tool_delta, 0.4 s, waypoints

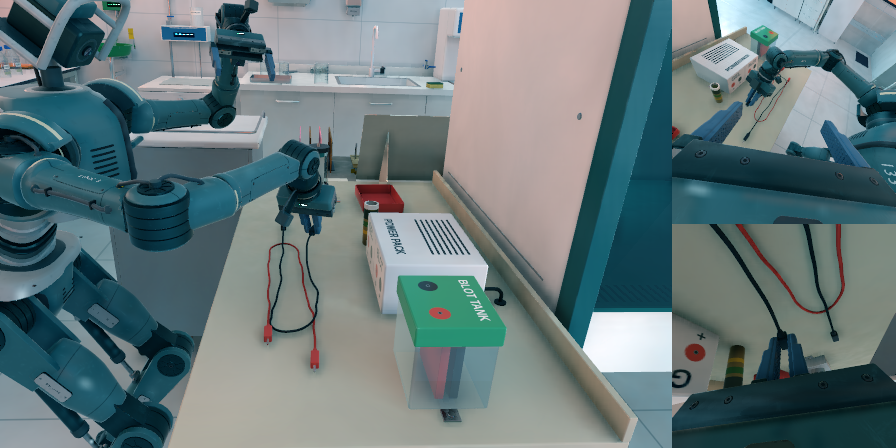R -35 434 996, 12 86 50, -97 0 22, 12. L -197 136 1167, 26 52 -81, -93 -10 -36, 110. Base. Camera 1344, 1 39 92, 100 -4 0

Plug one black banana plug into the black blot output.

R552467431525500543488
